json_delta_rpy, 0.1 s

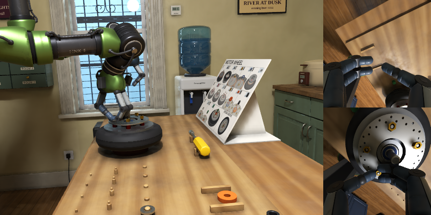R 403 -23 108, 0 0 -100, 82 -58 0, 2, tips 0 -10 130, 12 9 131, -12 9 131. L 445 361 169, 0 0 -100, 87 -49 0, 16, tips 0 17 129, 12 -16 131, -12 -15 131. Base. Camera 486 -800 284, 7 98 -18, 100 -8 -4

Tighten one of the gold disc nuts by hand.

{"right": {"position": {"x": 0.0, "y": 0.0, "z": -0.5}, "grip": 0.00, "thumb": {"thumb_x": 0.0, "thumb_y": -1.0, "thumb_z": -0.7}}}
